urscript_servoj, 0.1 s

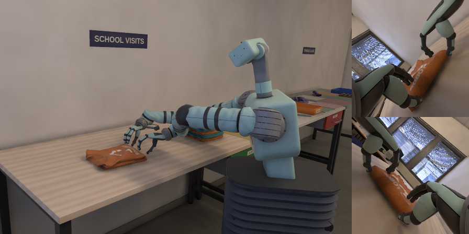R joints 66 41 -36 53 139 -65 -56, 685 -150 841, 20 48 -86, 33 79 52, 36, tips 13 15 104, 18 63 105, 4 64 105. L joints 106 3 -101 68 82 -123 166, 594 -72 841, 45 25 -86, -76 -40 -52, 36, tips 12 -15 104, 18 -63 105, 3 -64 105. Torso joints 166. Base. Camera 285 1244 1336, 12 -96 -24, -99 -14 5
servoj([1.1449, 0.7141, -0.6216, 0.9305, 2.4174, -1.1353, -0.9814]) # right
rq_move(142) # right
set_thumb([0.013, 0.015, 0.104]) # right
set_index([0.018, 0.063, 0.105]) # right
set_middle([0.004, 0.064, 0.105]) # right
servoj([1.8506, 0.0441, -1.7623, 1.1788, 1.4294, -2.1481, 2.8922]) # left
rq_move(140) # left
set_thumb([0.012, -0.015, 0.104]) # left
set_index([0.018, -0.063, 0.105]) # left
set_middle([0.003, -0.064, 0.105]) # left
set_torso([0.166])
set_base([0.000, 0.000, 0.0000])

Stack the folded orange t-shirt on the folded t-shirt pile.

servoj([1.1353, 0.6882, -0.6121, 0.9053, 2.4127, -1.1269, -1.0144]) # right
rq_move(141) # right
set_middle([0.004, 0.063, 0.106]) # right
servoj([1.8292, 0.0382, -1.7766, 1.1598, 1.3982, -2.1238, 2.8832]) # left
rq_move(139) # left
set_index([0.018, -0.064, 0.105]) # left
set_base([0.000, 0.000, 0.0002])
